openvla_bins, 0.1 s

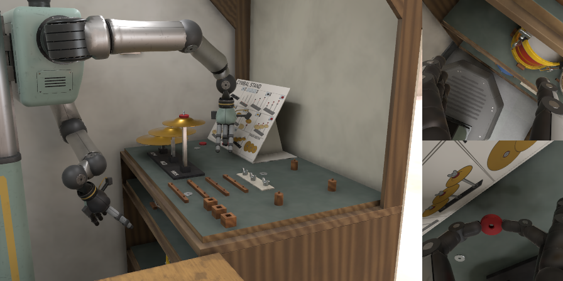R 59 16 1575, 1 97 23, -13 23 -96, 26, tips 0 -24 129, 23 92 138, 0 19 131, -23 92 138. L -336 278 1408, 37 70 60, 81 7 -58, 126, tips 0 76 145, 23 -74 147, 0 -74 147, -23 -74 147. Base. Camera 1254, -1 -97 -24

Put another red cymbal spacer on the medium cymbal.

125 112 123 128 138 130 22 128 128 128 128 128 128 128 128 128 128 128 128 128 128 128 128 128 128 255 128 128 128 128 128 128 128 128 128 128 128 128 128 128 128
